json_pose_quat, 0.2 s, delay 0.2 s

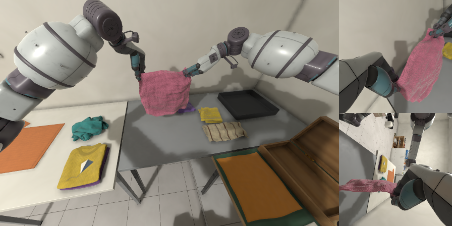R 774 -210 1169, 58 58 -57, -71 70 0, 0, tips 20 48 153, 29 61 154, 7 61 153. L 778 36 1172, 1 0 -100, -90 43 -1, 0, tips 22 -47 153, 31 -62 155, 5 -59 153. Base. Head -10 42. Camera 212 -15 1416, 73 -13 -67, -17 -98 0
{"right": {"position": [0.774, -0.210, 1.169], "rotation": [0.427, -0.341, 0.818, 0.179], "gripper": 0.000, "thumb": [0.020, 0.048, 0.153], "index": [0.029, 0.061, 0.154], "middle": [0.007, 0.061, 0.153]}, "left": {"position": [0.778, 0.036, 1.172], "rotation": [0.002, -0.536, 0.844, -0.003], "gripper": 0.000, "thumb": [0.022, -0.047, 0.153], "index": [0.031, -0.062, 0.155], "middle": [0.005, -0.059, 0.153]}, "base": [0.000, 0.000, 0.000], "head": [-0.175, 0.734]}

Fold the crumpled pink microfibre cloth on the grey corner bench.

{"right": {"thumb": [0.025, 0.084, 0.137], "index": [0.028, 0.037, 0.143], "middle": [0.007, 0.052, 0.149]}, "left": {"thumb": [0.026, -0.082, 0.138], "index": [0.028, -0.038, 0.143], "middle": [0.007, -0.049, 0.148]}, "head": [-0.176, 0.735]}
